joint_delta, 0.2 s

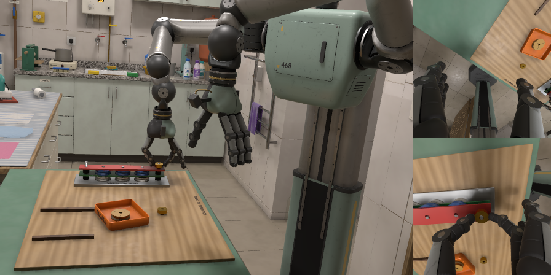R joints 87 76 -113 127 -69 -16 -9, 347 -360 83, 0 0 -100, -84 55 0, 24, tips 0 -22 145, 23 79 145, 0 19 147, -23 78 145. L joints 117 14 -119 95 -66 24 -101, 541 63 262, 0 0 -100, 0 -100 0, 126, tips 0 76 145, 23 -74 147, 0 -74 147, -23 -74 147. Torso joints 878. Base. Camera 1247 709 527, -70 -67 -24, -71 70 9

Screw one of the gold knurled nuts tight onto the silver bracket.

R502501502502497502502507t500495499i500505497m500506499r500506497 B500500500
